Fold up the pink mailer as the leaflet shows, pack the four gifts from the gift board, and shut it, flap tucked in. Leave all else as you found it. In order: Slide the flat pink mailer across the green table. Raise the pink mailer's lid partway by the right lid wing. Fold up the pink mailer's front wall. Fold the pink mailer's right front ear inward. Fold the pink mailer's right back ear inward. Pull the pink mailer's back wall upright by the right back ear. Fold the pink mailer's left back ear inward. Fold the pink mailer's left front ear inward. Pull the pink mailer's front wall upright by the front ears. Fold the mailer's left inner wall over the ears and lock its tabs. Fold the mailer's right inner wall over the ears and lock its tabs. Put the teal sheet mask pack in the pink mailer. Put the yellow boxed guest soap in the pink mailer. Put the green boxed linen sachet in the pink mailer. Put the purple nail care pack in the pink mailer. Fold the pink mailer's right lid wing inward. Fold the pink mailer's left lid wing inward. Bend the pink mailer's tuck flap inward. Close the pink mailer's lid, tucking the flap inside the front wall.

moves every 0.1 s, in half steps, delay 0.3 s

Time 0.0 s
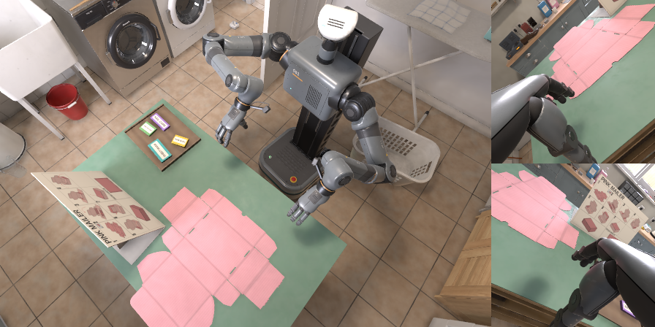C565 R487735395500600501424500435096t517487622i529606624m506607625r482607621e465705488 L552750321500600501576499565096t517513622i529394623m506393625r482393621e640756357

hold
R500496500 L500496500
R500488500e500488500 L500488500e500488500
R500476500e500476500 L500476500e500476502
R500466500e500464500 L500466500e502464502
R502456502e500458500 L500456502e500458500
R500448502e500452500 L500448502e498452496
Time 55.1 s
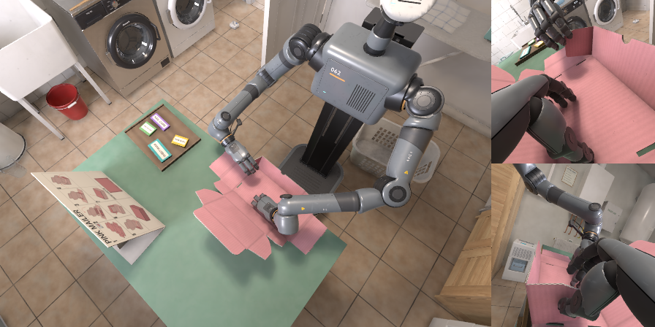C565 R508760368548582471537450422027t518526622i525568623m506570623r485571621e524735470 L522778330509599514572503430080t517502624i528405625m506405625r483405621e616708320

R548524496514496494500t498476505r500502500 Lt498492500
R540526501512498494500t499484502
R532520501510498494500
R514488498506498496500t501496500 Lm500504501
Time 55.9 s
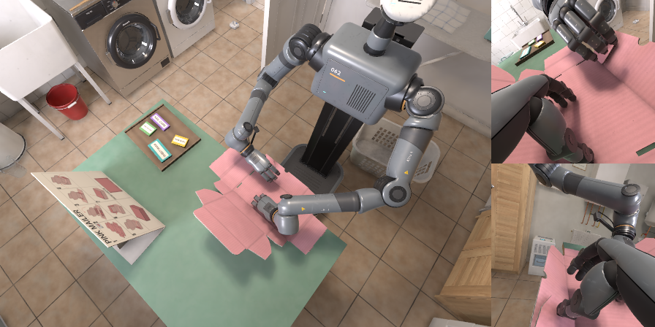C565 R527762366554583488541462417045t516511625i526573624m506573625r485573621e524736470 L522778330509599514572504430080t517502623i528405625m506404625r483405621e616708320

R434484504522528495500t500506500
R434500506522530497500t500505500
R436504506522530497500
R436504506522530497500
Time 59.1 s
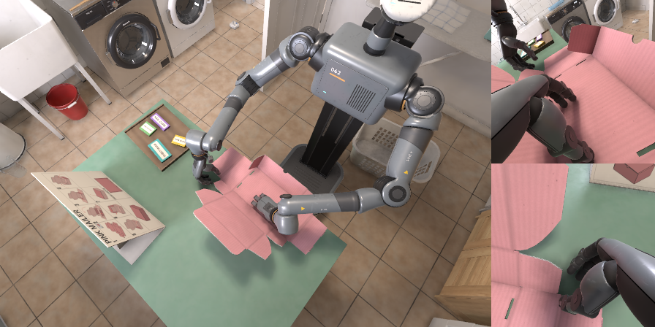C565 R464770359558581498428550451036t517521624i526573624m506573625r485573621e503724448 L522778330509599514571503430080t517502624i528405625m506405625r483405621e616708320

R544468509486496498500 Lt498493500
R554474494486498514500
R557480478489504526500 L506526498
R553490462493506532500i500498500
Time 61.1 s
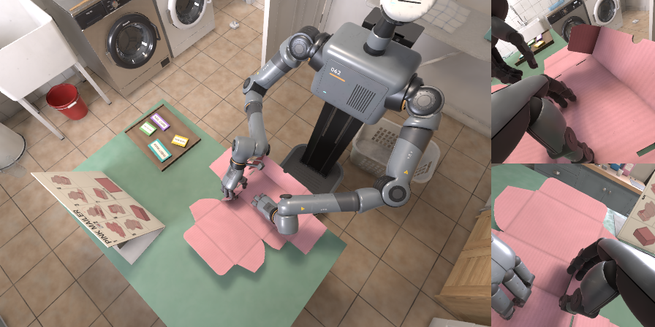C565 R490757342523597492432510427036t517521624i526574625m506573625r485573621e507729451 L522778330509599514571503430080t517502624i528405625m506405624r483405621e616708320

R488496506496464506500 Lm500504502
R486496504496466506500
R486498504496466504500
R486498504496464504500
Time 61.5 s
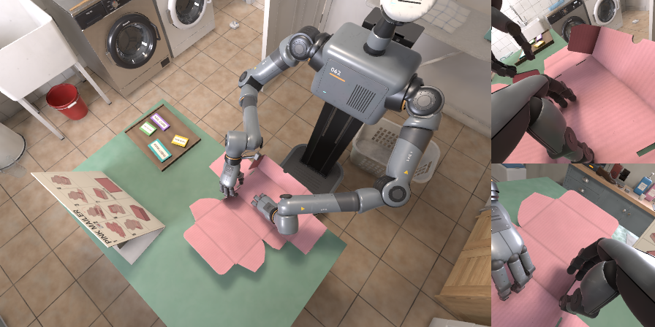C565 R488755345519598495457504410036t517521624i526573625m506573625r485573621e503724456 L522778330509599514571503430080t517502624i528405625m506405624r483405621e616708320

R486498504496464506500
R486498504498466506500
R488500504498466504500 Lt498493500m500503501
R488500504498464504500
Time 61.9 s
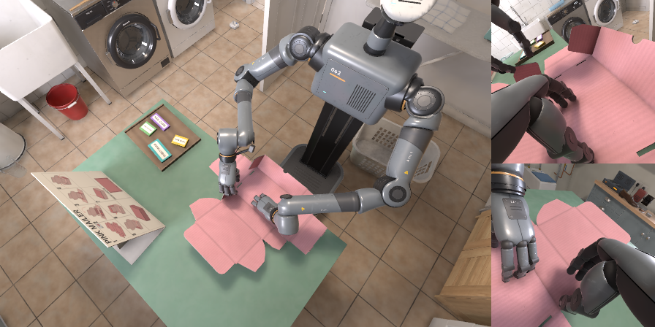C565 R486754346516599497479501402036t517521624i526573625m506573625r485573621e499720458 L522778330509599514571504430080t517502624i528405625m506405625r483405621e616708320

R488500502498464504500
R488502502498464504500
R490502500498464502500
R490504500498464502500
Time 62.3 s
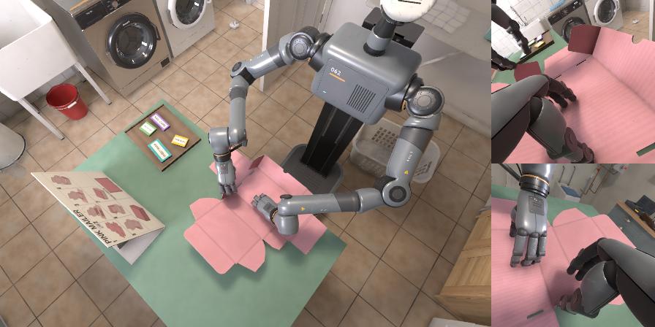C565 R484753348512599499506498400036t517521624i526573625m506573625r485573621e495716457 L522778330509599514571504430080t517502623i528405625m506405625r483405621e616708320

R488506498500464502500 Lt498492501
R490508496502464500500
R492508494502464500500
R494510494502464500500 Lm500503501
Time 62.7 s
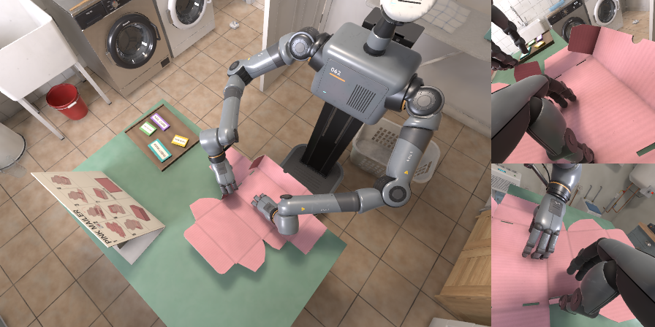C565 R483753349510600501532497405036t517521624i526573625m506573625r485573621e493713453 L522778330509599514571504430081t517502623i528405625m506405625r483405621e616708320

R494512492504464498500
R494512490504464498500 Lt498492501
R494512492504468498500
R494508494504480500500
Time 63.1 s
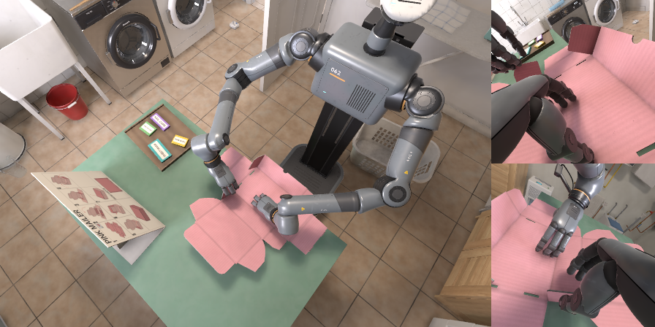C565 R481754349509599505557499418036t517521624i526573625m506573625r485573621e491711445 L522778330509599514571504430080t517502623i528405625m506405625r483405621e616708320

hold
hold
hold
Lt498492501
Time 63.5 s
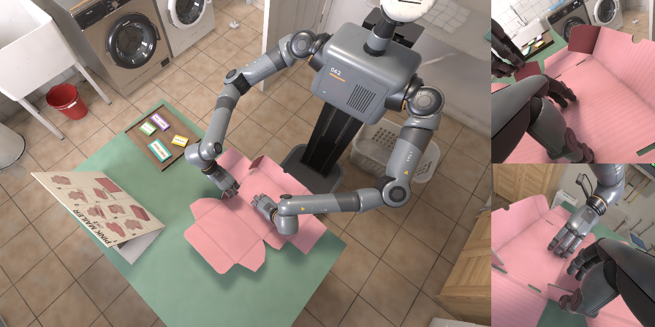C565 R481756348508599509572500430036t517521624i526573625m506573625r485573621e491709438 L522778330509599514571503430080t517502623i528405625m506405625r483405621e616708320

R498506496t500503500i500497500m500497500r500497500 Lt499493501i500502500m500505501r500503500
R496520498500500498500t500505500i499494500m500495500r500495500 Lt500490500i499508500m500509500r501508500
R496538500t500505500m500495500r500495500 Lt500488500i499511500m500512500r501512500
R496546500502500498500t500504500i499494500m500495500r500495500 Li499511500m500512500r501512500
R496546500t500504500i499494500m500495500r500495500 L508522498t500485501i499510500m500513501r501511500
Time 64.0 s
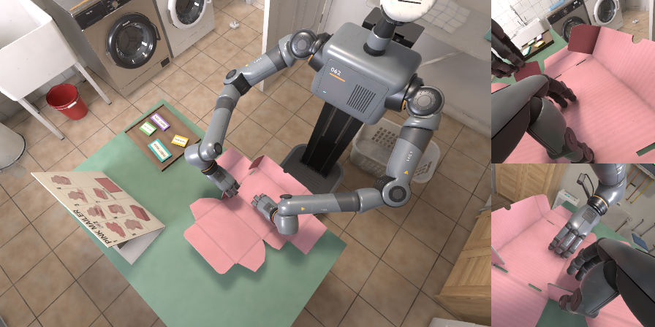C565 R481756348508599509571500430033t517522624i526571625m506571625r485572621e491709438 L522778330509599514571503430080t517502624i528406625m506405624r483406621e616708320

R496542500502500498500t500504500i499494500m500495500r500495500 L512496494t500485501i500504500m500512501r500505500
R496536500t500504500i499494500m500495500r500495500 L520468487500502498500i500504500m500512501r500505500
R498520500t500504500i499494500m500495500r500495500 L531446473496506510500t500497500i500504500m500500499e551476470
Rt500505500i499494500m500495500r500495500 L549440462491514522500t501488499i499510499m500502499
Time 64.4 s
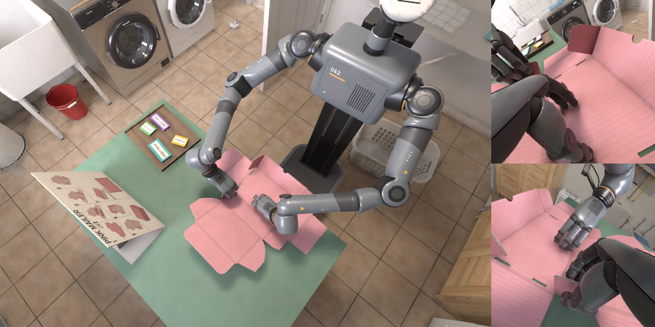C565 R480765349510599510571500430021t517527624i525563625m506565625r486565621e493712437 L522778330509599514571503430064t517496624i527420625m506412624r484419621e617707319

Rt500505500i499493500m500495500r500494500 L559456456489518526500t500501500i500501500m500502500
Rt500505500i499494499m500495500r500494500 L559474456489520528500t500499500i500499500m500502500
Rt500505500m500495500r501494500 L557484454489520528500i500495500m500502500
Rt500505500m500495500r500495500 L555488454489520528500
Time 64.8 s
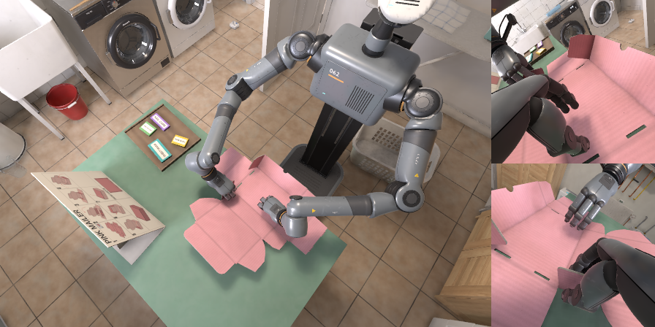C565 R480769349510599510572500430007t517533624i524556625m506558625r486558621e493712436 L532766322497600508564508424042t517482624i526427624m506420624r485421621e631703314

Rt500506498i500496499m500499499r500498499 L555488454489520530500
Rt502515494i499491497m500498498r500496498 L555488456489520530500
Rt503524489i499486494m500495496r500494498 L545490461487520528500
R502500500500500502500t503524489i499485493m500494497r500496498 L535498463487520528500e534498507
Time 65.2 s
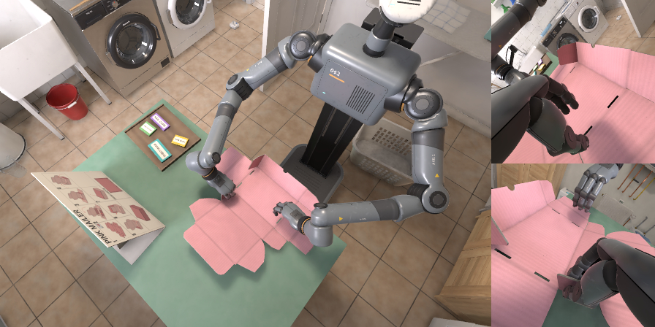C565 R479769348510599510572500430001t517535624i524552625m506554625r487554622e493712437 L542763313478598502551513415046t517485624i526422625m506421624r485421621e647703314

R504502504496500506500t503524490i499483493m500494497 L521504469489520528500
R506500510490500510500r500497499 L511508474489520528500
R511500516486500512500m500495498r500498499 L505510478487520530500
R513502518484500515500i499482492 L501514480487520530500
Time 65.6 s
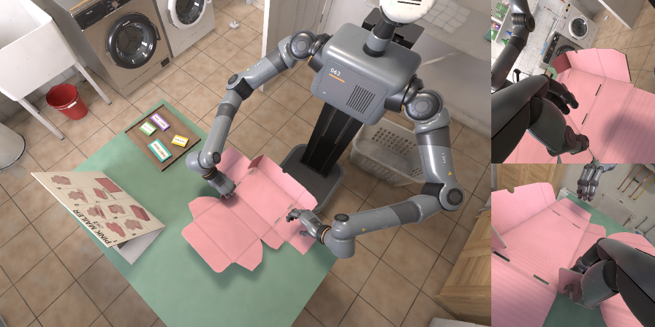C565 R480769349508599509572500430000t517538623i524552625m506553623r487552621e493713438 L550762303454589498533515407046t517485624i526422624m506422624r485421621e655703316

R515504518484500515500 L495516482487520530500
R515506518484500515500 L491518482487520528500
R517510517485500517500e508506556 L487518482487520528500
R517514517483500517500 L487520484487520530500
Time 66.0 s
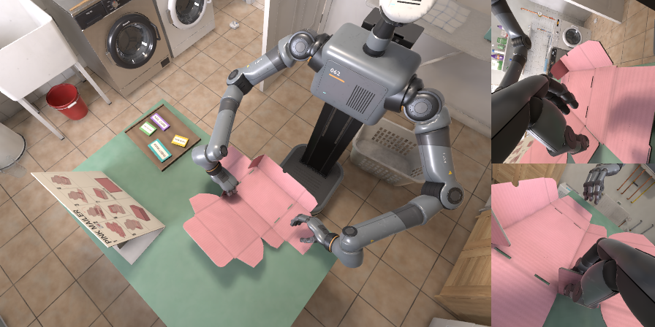C565 R482768351499600499572500430000t517538623i524552625m506552624r487552620e494715449 L550764299437578498517512402046t517485624i526422624m506422624r485421621e655708318

R517518519483500517500 L487518482487520530500
R517520519485500517500 L489518484489518526500
R515524520485500517500 L492510488493510516500
R513528518483500517500 L496506496
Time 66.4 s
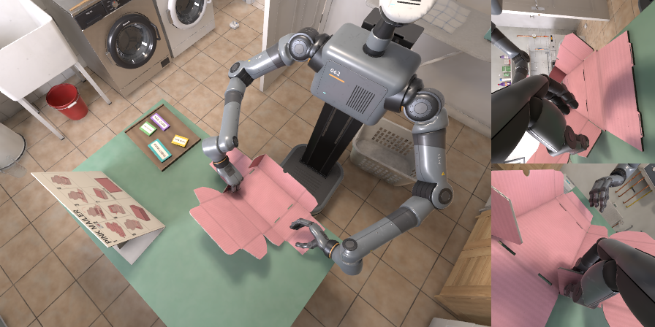C565 R485769354487598486571500430000t517538623i524552625m506552623r487552620e496716461 L547767296421561502500504400046t517485624i526422624m506422624r485421621e649713320

R513532518483500517500
R511534516485500517500 L498502500500500500500
R504532510492500510500
R500526504
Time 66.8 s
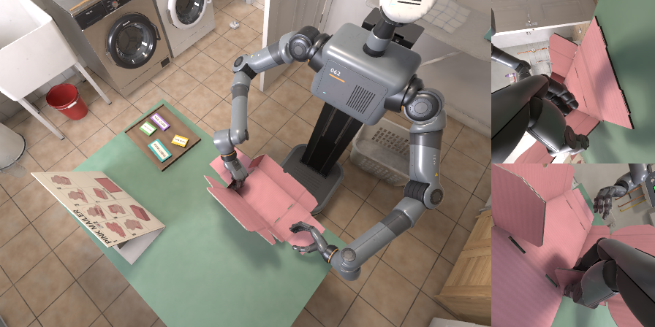C565 R488771356474593472572499430000t516538623i524552625m506552623r487552620e501718471 L546769294415553505493500400046t517485624i526422624m506422624r485421621e647714320

R496520500
R494518500
Rt505523490m500497499r500499500
hold
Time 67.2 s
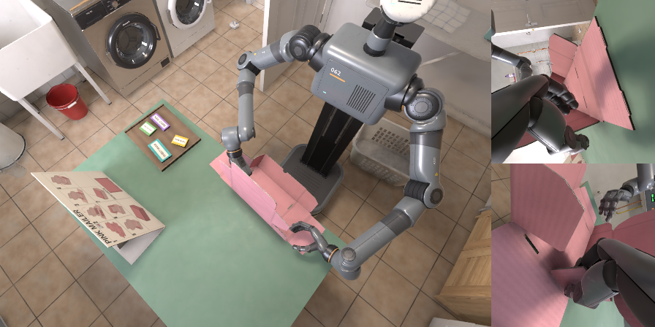C565 R490774358468589467572500430000t516538623i524552625m506552623r487552620e504720474 L546769294415553506493500400046t517485624i526422624m506422624r485421621e646714320

hold
hold
Ri498481491 L496502496
L494504494
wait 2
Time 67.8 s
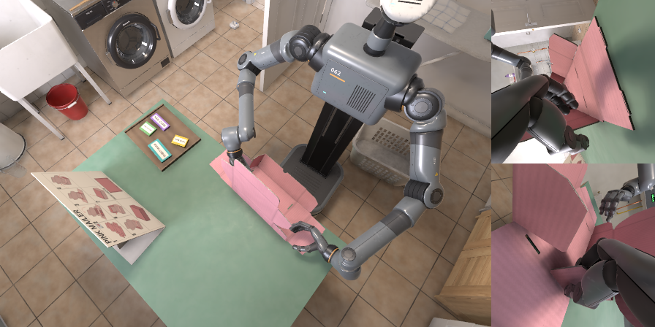C565 R490774358468589466572500430000t516538623i524552625m506553624r487552620e504720474 L546769294415553505493500400046t517485624i526422624m506422624r485421621e646714320

hold
R494518498 L476502509500502500500
R494522498 L459502521500504500500e472498497
Rt506523490 L455502529502504498500e476498499
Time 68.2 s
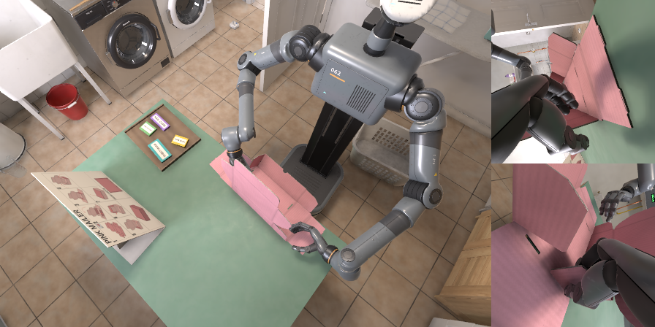C565 R490774358468589466572500430000t516538623i524552625m506553624r487552620e504720474 L546769294415553505493500400046t517485624i526422624m506422624r485421621e646714320

R492520500 L465502533
Rt504523490i499484493m500495498r500499500 L487502542504500498500
L512500550508496496500
L520500559510492492500
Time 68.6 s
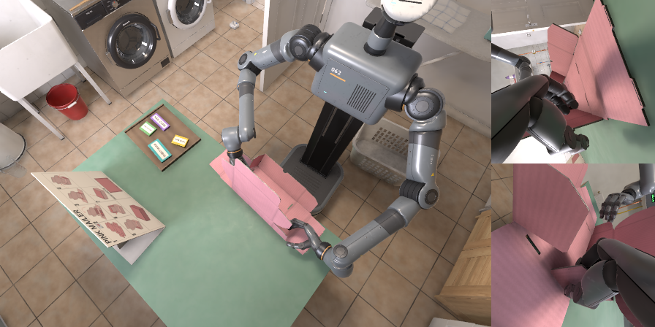C565 R490775358468588466572500430000t516538623i524552625m506552624r487552620e504720474 L539769299416553508491500400046t517485624i526422624m506422624r485421621e641714320

L512498566512490490500
L494500568510486488500e540500509
L480500567506484490500t500498499
L466502561500482492500t500497499
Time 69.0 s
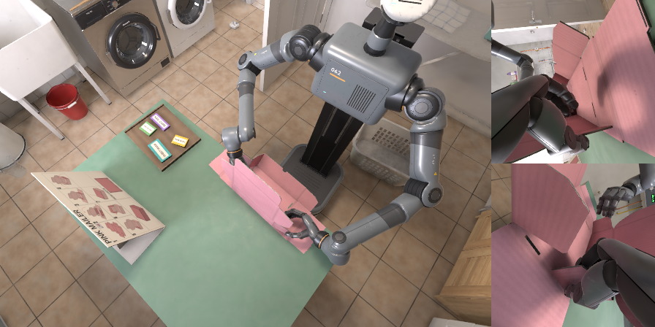C565 R490775358467588466572500430000t516538623i524552625m506552624r487552620e504720474 L541768311418556507495506400048t517486624i526422624m506422624r485421621e652716324

L454504552496482496500
L441504540494482500500t499497500
L435506528490482502500
L436506514488484504500
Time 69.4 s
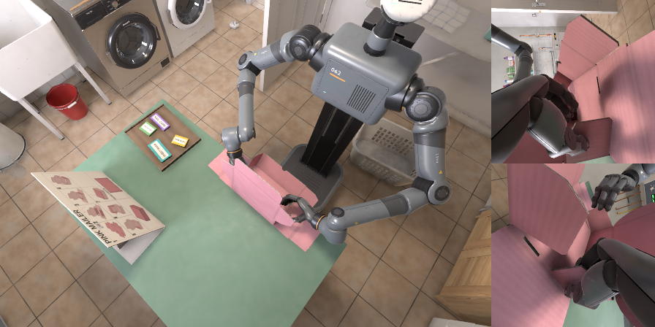C565 R490775358467588466572500431000t516538623i524552625m506552624r487552620e504720474 L537768325422562498509508401047t517485623i526422624m506422624r485421621e655717325

L442504502490486506500
L448504494490488506500
L458502493490490506500
L484480503494494504500e502494496
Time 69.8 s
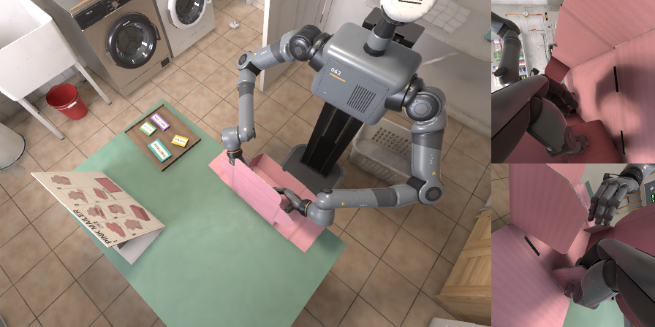C565 R489775358468588466572500430000t516538623i524552625m506552624r487552620e504720474 L524769330421560483521501402045t517484623i526422624m506422624r485421621e649720326

L517454515500496500500
L543440517508496496500t499501500
L556440510516494491500t500501500
L556456496526492487500
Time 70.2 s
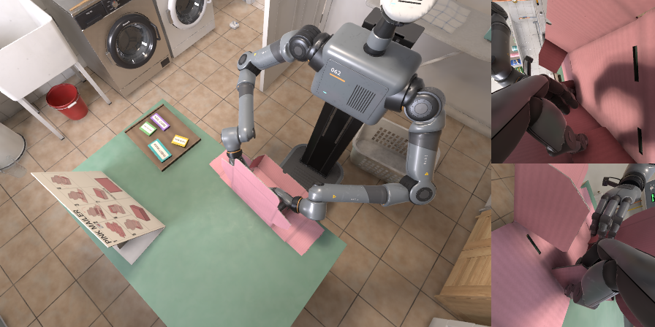C565 R489775358468588466572500430000t516539622i524552625m506552624r487552620e504720474 L519765330421556476527497404044t517483623i526422624m506422624r485421621e649719325

L550474484531490483500t501501500
L543488477533488483500
L541494475533488483500t500501500
L541496473533490483500
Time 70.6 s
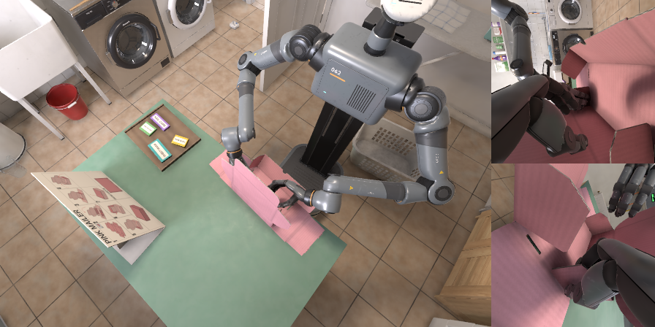C565 R489775358468588466572500430000t516539622i524552625m506552624r487552620e504720474 L531754331426564480533508406045t516483623i526422624m506422624r485421621e661713324

L539494473531490483500
L539494473531488483500
L539496473533488483500
L539496473533488483500
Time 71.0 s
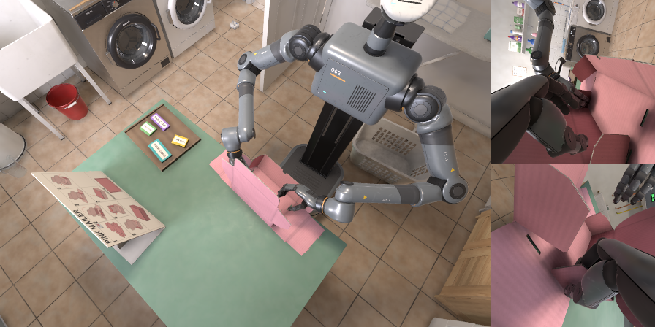C565 R489775358468588466572500430000t516539622i524552625m506552624r487552620e504720474 L541752326436576491543526413046t517484623i526422624m506422624r485421621e666709324

L539498475531488483500
L537502479531490483500
L533506483531490483500
L530514487531488481500
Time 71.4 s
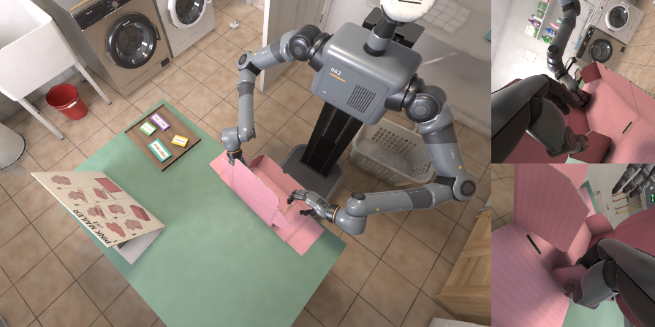C565 R489775358468588466572500430000t516539622i524552625m506552624r487552620e504720474 L552751321448585507556541428046t517484623i526422624m506422624r485421621e671706324

L526518493533488481500e508494500
L522524499533488483500e506498502
L518528501531488483500
L516532507531488483500
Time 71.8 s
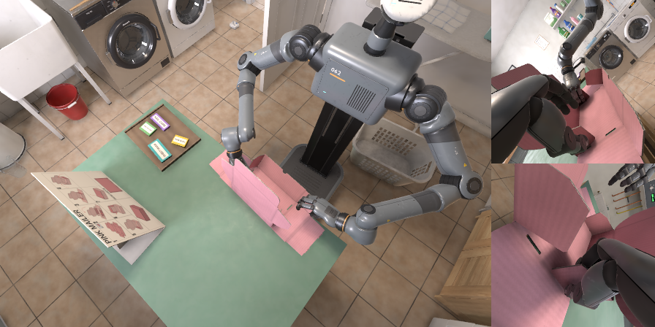C565 R489775358468588466572500430000t516539622i524552625m506552624r487552620e504720474 L559753319456587522566547442046t517484623i526422624m506422624r485421621e674705325

L514536512531488483500
L514538512531488483500
L514538512531488483500
L514538512531488483500
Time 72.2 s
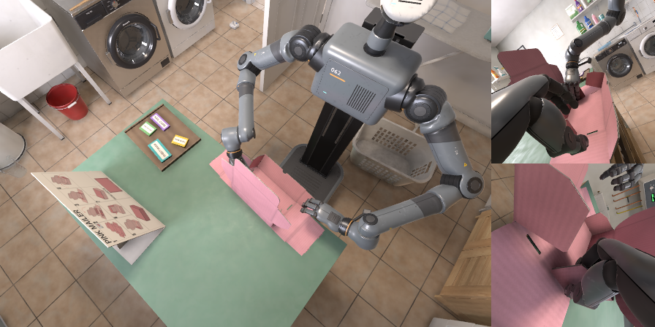C565 R489775358468588466572500430000t516539622i524552625m506552624r487552620e504720474 L565760322465584541578550463046t517484623i526422624m506422624r485421621e674707326

L514538512534488485500
L516540511532488485500e496512506
L514538510530490485500
L506522504518494489500
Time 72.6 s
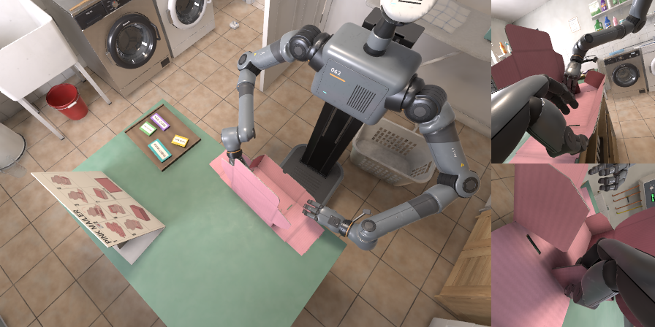C565 R489775358468588466572500430000t516539622i524552625m506552624r487552620e504720474 L569767325470577556586548480046t517484623i526422624m506422624r485421621e674710329

L500508502
hold
hold
hold
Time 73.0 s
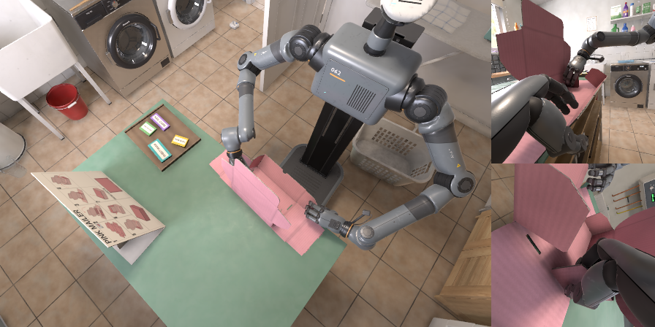C565 R489775358468588466572500430000t516539622i524552625m506552624r487552620e504720474 L572772328473569567590542493046t517484623i526422624m506422624r485421621e674712329

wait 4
R496522502 L474496509
R496526502 L454490513498502502500
L448480502492504510500
L452470486485504517500
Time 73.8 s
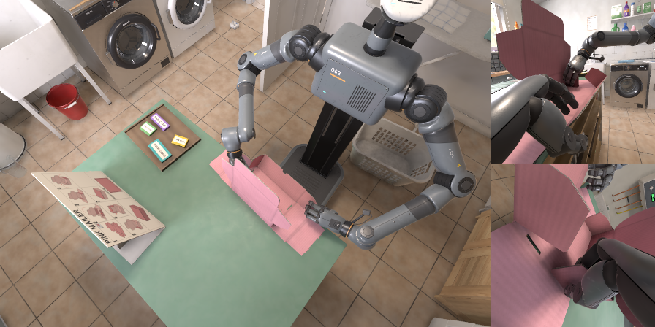C565 R489775358467588466572500430000t516539622i524552625m506552624r487552620e504720474 L569771329473569567590543493046t517484623i526422624m506422624r485421621e673712329

L451466478479506519500
L447468478477510519500
L442472488474512515500
L436478498474512511500e457496477
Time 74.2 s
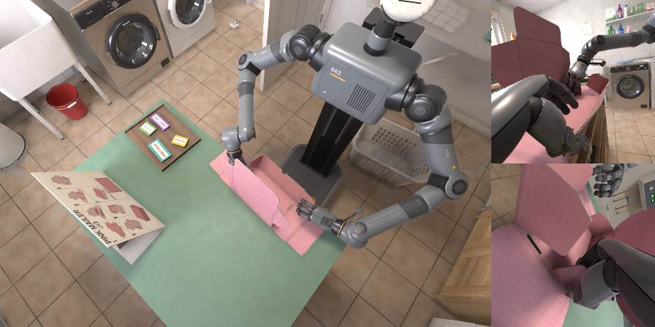C565 R489775358467588466572500430000t516539622i524552625m506552624r487552620e504720474 L560766327468573560585551485047t517485623i526422624m506422624r485421621e668714328

L434482516480514505500t500498500e455492477
L439486532486512498500e457494479
L450492548492510492500t500497500e465492483
L464498557496508486500
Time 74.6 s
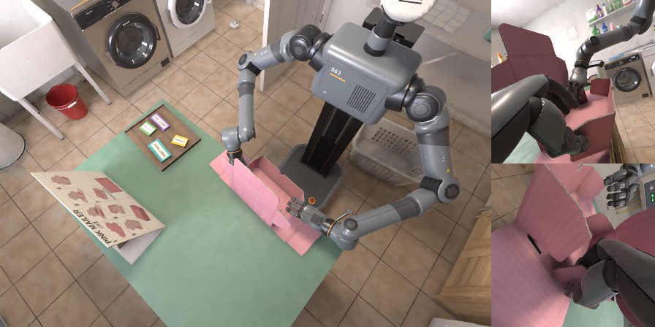C565 R489775358467588466572500430000t516539622i524552625m506552624r487552620e504720474 L547761327467580550578553467048t517486623i526422624m506422624r485421621e659713323

L476506561499506484500t501497500
L486516558504506486500
L496524552506504486500t501497500
L501528544506504488500
